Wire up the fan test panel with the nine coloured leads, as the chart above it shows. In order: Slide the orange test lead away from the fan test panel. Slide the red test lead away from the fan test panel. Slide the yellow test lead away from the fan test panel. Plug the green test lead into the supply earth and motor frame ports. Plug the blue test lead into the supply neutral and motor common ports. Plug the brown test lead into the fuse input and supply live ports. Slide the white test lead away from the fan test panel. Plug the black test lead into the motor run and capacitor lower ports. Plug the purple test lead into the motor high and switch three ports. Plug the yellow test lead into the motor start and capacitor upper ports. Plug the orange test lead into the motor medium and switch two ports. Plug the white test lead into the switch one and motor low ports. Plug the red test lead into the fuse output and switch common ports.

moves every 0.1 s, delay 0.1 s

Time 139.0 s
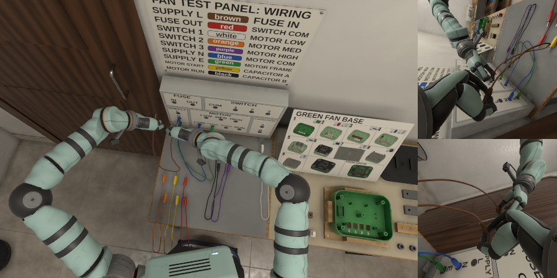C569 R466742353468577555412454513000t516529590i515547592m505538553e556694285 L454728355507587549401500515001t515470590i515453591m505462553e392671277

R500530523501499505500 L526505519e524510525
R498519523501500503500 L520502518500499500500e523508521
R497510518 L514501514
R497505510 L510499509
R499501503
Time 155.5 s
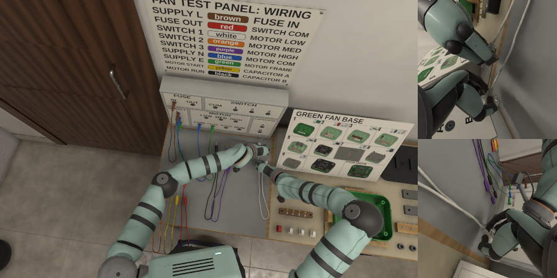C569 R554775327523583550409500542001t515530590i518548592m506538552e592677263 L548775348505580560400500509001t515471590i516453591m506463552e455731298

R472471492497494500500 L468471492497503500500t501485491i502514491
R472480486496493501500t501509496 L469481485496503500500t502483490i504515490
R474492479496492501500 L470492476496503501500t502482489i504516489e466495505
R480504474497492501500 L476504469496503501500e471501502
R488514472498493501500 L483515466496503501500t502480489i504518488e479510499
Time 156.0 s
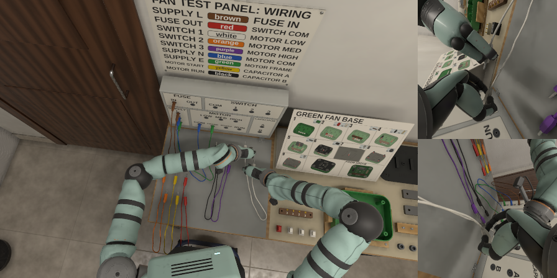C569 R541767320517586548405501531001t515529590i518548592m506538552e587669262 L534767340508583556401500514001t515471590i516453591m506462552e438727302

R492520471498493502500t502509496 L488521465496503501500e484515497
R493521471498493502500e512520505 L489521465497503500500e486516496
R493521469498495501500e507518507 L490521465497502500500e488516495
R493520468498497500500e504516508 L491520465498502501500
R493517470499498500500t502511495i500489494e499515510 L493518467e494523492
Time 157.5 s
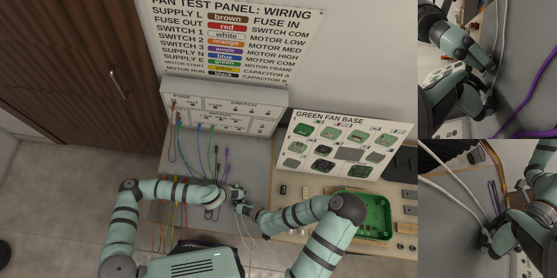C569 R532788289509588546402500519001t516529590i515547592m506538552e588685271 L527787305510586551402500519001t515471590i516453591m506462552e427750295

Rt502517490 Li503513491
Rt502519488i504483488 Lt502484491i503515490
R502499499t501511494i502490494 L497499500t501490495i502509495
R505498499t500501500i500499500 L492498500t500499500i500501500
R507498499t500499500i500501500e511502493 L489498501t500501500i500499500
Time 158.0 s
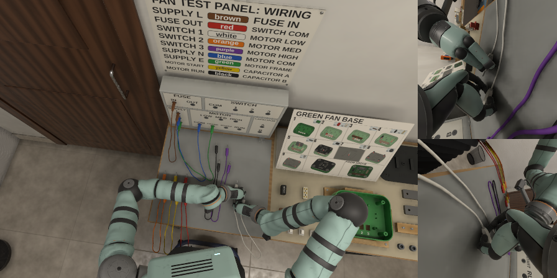C569 R533787289509588546402500519001t516529590i515548592m506538552e589685270 L525787305510586551402500519002t515472590i516452592m506462552e426750294

R507498499t500498500i500501500e513503492 L491498501t500502500i499499500
R507496499t500498500i500501500e510500492 L493496500t500502499i499498499
R505493498t500497500i500502499e510498491 L494493500t500503500i499498500
R507489500t499494500i499507499m500499503e513497486 L494489500t500505501i499493500m500501503
R512485505502499500500t498495500m500499505e519494479 L495483500t500503500i499494500m500501505
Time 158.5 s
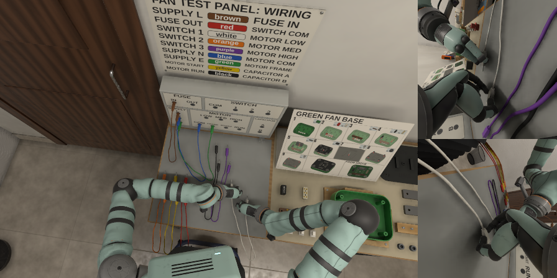C569 R536786289509588546402500519006t516526590i515551592m506538552e595685266 L522785306510586551402500519007t514475590i515450591m506462552e423749295

R515482511504498499500t498499500i499504500e520492476 L496476502501501499500t500501500
R515478517504498499500t499501500m499500505 L495467506503502498500i500499500m500500505
R511477521504498500500m499500505 L494461509506505498500m500500505
R506479524504498499500m500500505 L493458512509508497500m500500505e487475507
R504480526504498499500m500500503 L491459514511509495500e483476504
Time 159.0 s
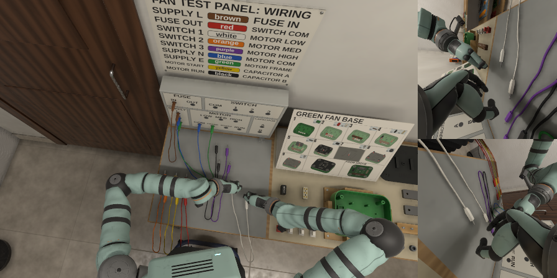C569 R544774299508585553401500515010t514523590i514556591m505537561e603678253 L519766310517580557404501527010t514477591i515445591m506463561e417737298

R503480529504498499500 L488463515511509495500e479480500
R503480532505498499500 L485471514511509496500
R505481535506498499500 L480483514512508496500
R506484535506498499500 L481493514511507496500
R506488531505498500500 L488498516509506497500
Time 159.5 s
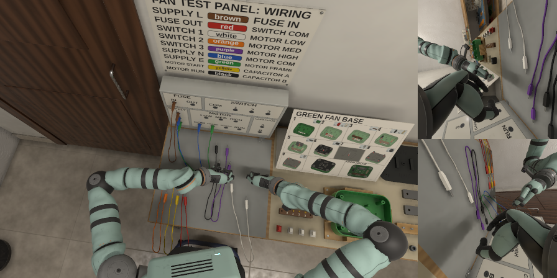C569 R547764318507579561401500511010t514523590i514556591m505537562e604678252 L511753319533565569409501542010t514477591i515445592m506463562e404731296

R504493524504498500500 L496499515507504498500
R501496516503499500500 L502499510505503498500
R498498508 L503498506504502499500
R498498502
L500499499
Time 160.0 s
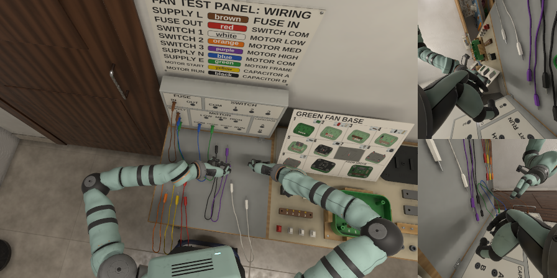C569 R547763327505577564400500509010t514523590i514556591m505537562e605683254 L511753325539557572412500547010t514477591i515445592m506463562e402731295

hold
hold
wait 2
R500499499 L501499499
hold
hold
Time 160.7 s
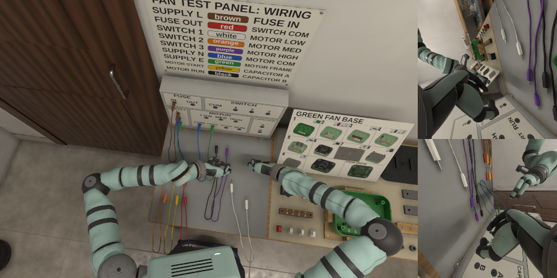C569 R547763327505577564400500509010t514523590i514556591m505537562e605683253 L511753325538557572412500547010t514477591i515445592m506463562e403731295

hold
hold
L501499497499501500500
L502499494499503500500
L504499491498505499500
L505500488497508499500
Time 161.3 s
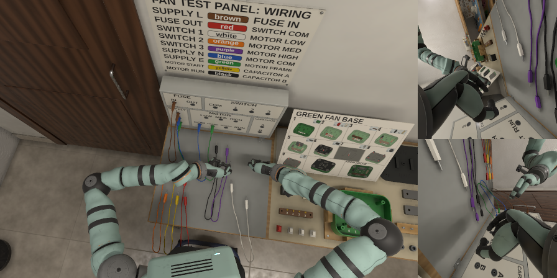C569 R548763327505577564400500509010t514523590i514556591m505537562e605683253 L512753323541558570413500550010t514477591i515445592m506463562e403731295

L507499486497510498500e502493503
L509497484496510497500e502492503
L509495482495511495500e503494503
L510492482495511493500e503494503
L511489484495510492500e504493503
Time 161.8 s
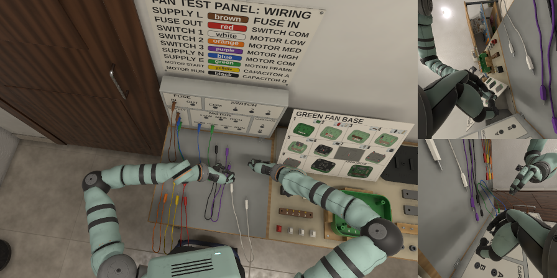C569 R548763327505577564400500509010t514523590i514556591m505537562e605683253 L517753314557560556425510565010t514477591i515445592m506463562e404727297

L511486488494509490500e504493503
L511484492494506488500e504493503
L510482497495502488500e504494502
L509482504495498488500e504495502
L508483510495494489500e505496502
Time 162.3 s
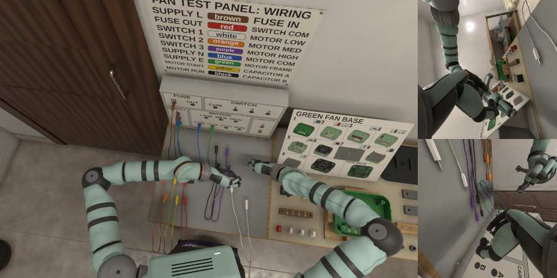C569 R548763327505577564400500509010t514523590i514556591m505537562e605683253 L524744311573551544436531570010t514477591i515445592m506463562e406722298

L505487518496490491500e504496502
L502491523496487493500e504494502
L499497527497485497500e504494502
L495502530498483501500e504492502
L491508530497482505500e504493502
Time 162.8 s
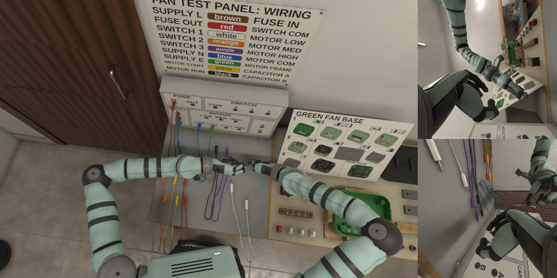C569 R548763327505577564400500509010t514523590i514556591m505537562e605683253 L526740324568546558426543552010t514477591i515445592m506463562e408717299

L488514528497483509500e504493502
L485518525496485512500e504492501
L483520520496487514500e504491501
L482521515496489515500e504492502
L482520510495491515500e504492502
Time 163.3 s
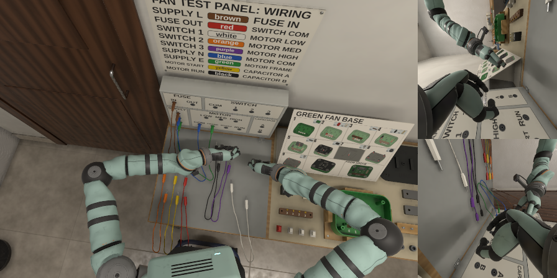C569 R548763327505577564400500509010t514523590i514556591m505537562e605683253 L517751339538561570408528526010t514477591i515445592m506463562e409713300

L482519506494493515500e504492501
L483516502495495514500e504493501
L486513499495497512500e503494501
L488511498495498509500e503495501
L491507498496499507500e504496501
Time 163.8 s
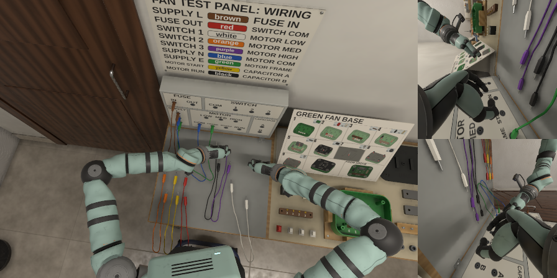C569 R548763327505577564400500509010t514523590i514556591m505537562e605683253 L508761342514574566401506515010t514477591i515445592m506463562e410710300

L494504498498500505500
L497502498499500503500
hold
hold
R495498504
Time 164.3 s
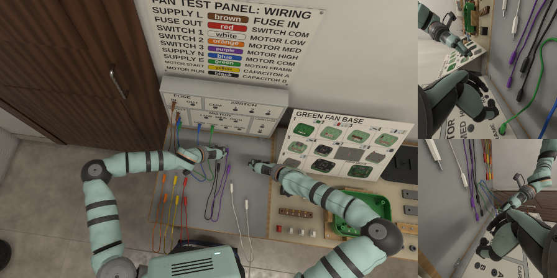C569 R548763327505577564400500509010t514523590i514556591m505537562e605683253 L505764341509577564401500514010t514477591i515445592m506463562e411709300

R490497510
R481497517
R475497523501499499500
R475499524
R479501521
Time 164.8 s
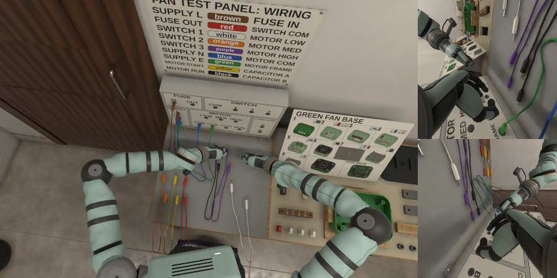C569 R540762335505577564400500508010t514523590i514556591m505537562e598683261 L506764341509577564401500514010t514477591i515445592m506463562e411709300

R487501515
R495499510
R500498505
hold
hold
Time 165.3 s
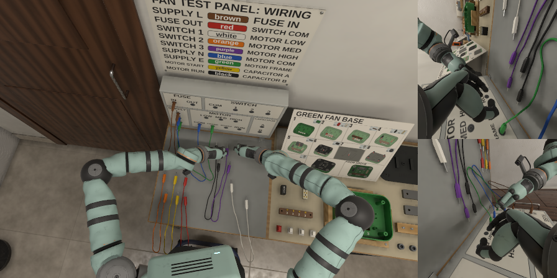C569 R535763343505577564400500508010t514523590i514556591m505537562e592685268 L506764341509577564401500514010t514477591i515445592m506463562e411709300

R499499498
hold
L499499499
L500503501500499500500
L501509503500498500500
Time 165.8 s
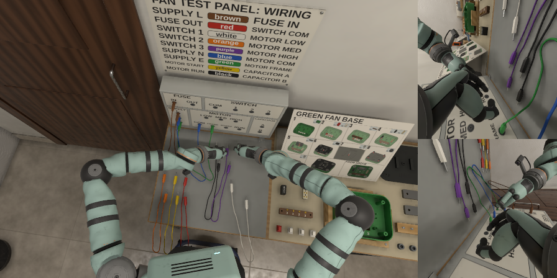C569 R534763343505576564400500508010t514523590i514556591m505537562e592685268 L505764342509577564401500514010t514477591i515445592m506463562e411709300

L501516506500497500500
L501521508500496499500
L501524508500495499500
L501524507501495500500
L501523506501496500500
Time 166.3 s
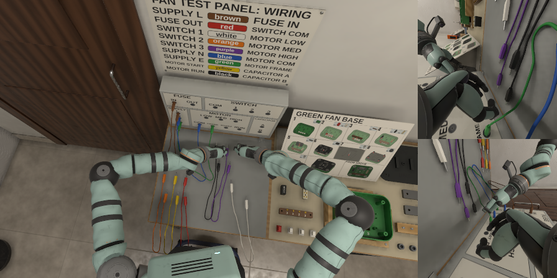C569 R534763343505576564400500508010t514523590i514556591m505537562e592685268 L506775346505577564400500507010t514477591i515445592m506463562e413718301

L501522504
L500518501500499500500
L499514499
L500509499
L500505499
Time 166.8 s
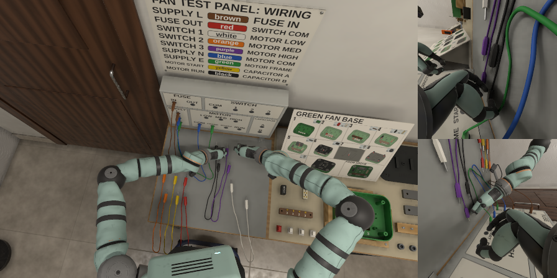C569 R534763343505576564400500508010t514523590i514556591m505537562e592685268 L506787348503577564400500504010t514477591i515445592m506463562e416728300

hold
Lt501500500
hold
hold
Lt501495500i500505500
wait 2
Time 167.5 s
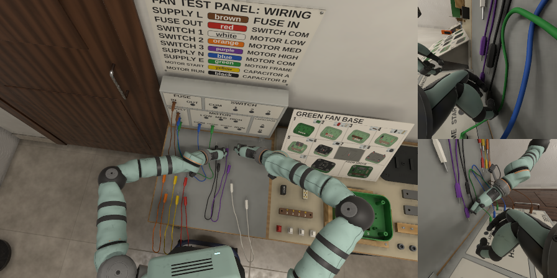C569 R535763343505576564400500508010t514523590i514556591m505537562e592685268 L507787348503577564400501504006t514474590i515447591m506463562e416729300

L499501499i501505500
Li501505500
Lt501499500
Lt501499499i501503499
Lt502490494i502511494m500500498
